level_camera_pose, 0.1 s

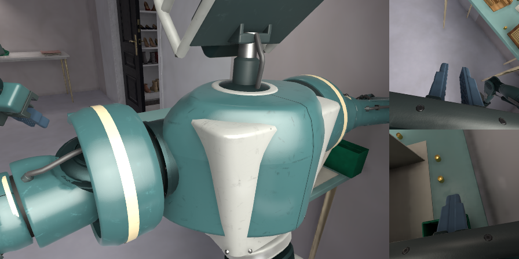R 570 414 987, -37 73 57, 84 0 54, 0. L -336 202 494, 14 71 69, 98 0 -19, 20. Base. Camera 1321, 1 40 92, 100 -2 0
R642603497463573557584500554000 L416550374514571569598500481020 B500500500

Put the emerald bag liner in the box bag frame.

R644599491463573557584500554024
